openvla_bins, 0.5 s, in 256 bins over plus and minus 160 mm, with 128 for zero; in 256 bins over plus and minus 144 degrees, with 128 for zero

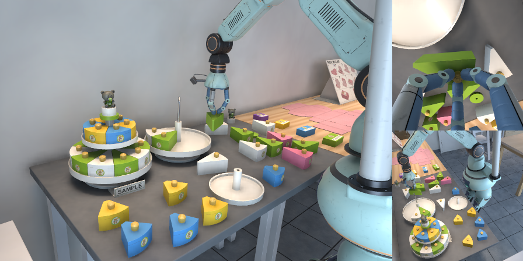R 75 -80 1163, -4 94 34, 42 -29 86, 11, tips 0 -14 146, 12 7 146, -11 7 146. Base. Camera 455, 5 -94 -34

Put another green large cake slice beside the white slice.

52 133 104 130 93 115 0 128 128 128 128 128 128 128 128 128 128 128 128
